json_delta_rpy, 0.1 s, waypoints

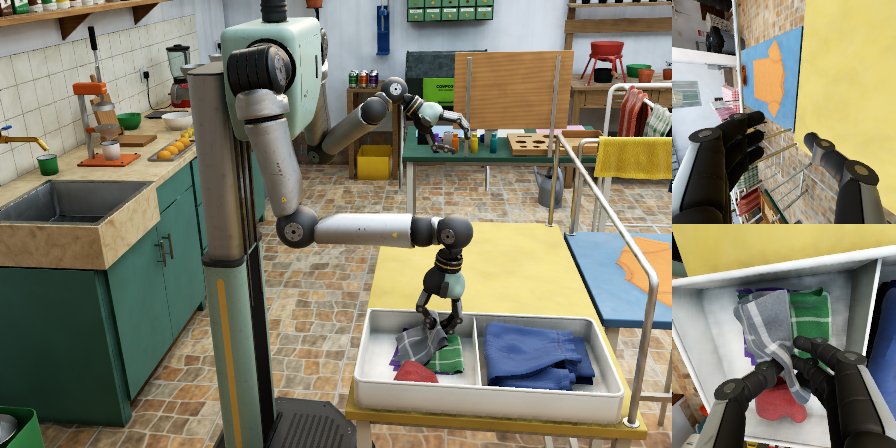R 470 -295 95, -16 0 -99, 99 2 -16, 0, tips 0 -7 144, 23 20 147, 0 11 147, -23 20 146. L 504 237 384, 79 -1 -62, -62 1 -79, 45, tips 0 32 145, 23 -31 147, 0 -31 146, -23 -31 147. Base. Camera 518 -1591 869, -19 91 -37, 98 19 -4

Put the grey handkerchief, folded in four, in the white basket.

{"right": {"position": {"x": 15.7, "y": -0.1, "z": -19.4}, "rotation": {"roll": -0.2, "pitch": 0.9, "yaw": -3.6}, "grip": 0.01, "thumb": {"thumb_x": 0.0, "thumb_y": 3.0, "thumb_z": -1.3}, "index": {"index_x": 0.0, "index_y": 0.1, "index_z": 0.3}, "middle": {"middle_x": 0.0, "middle_y": -5.5, "middle_z": -2.0}, "ring": {"ring_x": 0.0, "ring_y": -0.4, "ring_z": 0.3}}, "left": {"position": {"x": -0.5, "y": -0.7, "z": 0.4}, "rotation": {"roll": 0.2, "pitch": 0.1, "yaw": 0.0}, "thumb": {"thumb_x": 0.0, "thumb_y": 0.6, "thumb_z": 0.0}, "index": {"index_x": 0.0, "index_y": -0.2, "index_z": -0.1}, "middle": {"middle_x": 0.0, "middle_y": 0.2, "middle_z": 0.5}, "ring": {"ring_x": 0.0, "ring_y": -0.5, "ring_z": -0.1}}, "base": {"forward": 0.0, "left": 0.7, "turn_left": 0.0}}
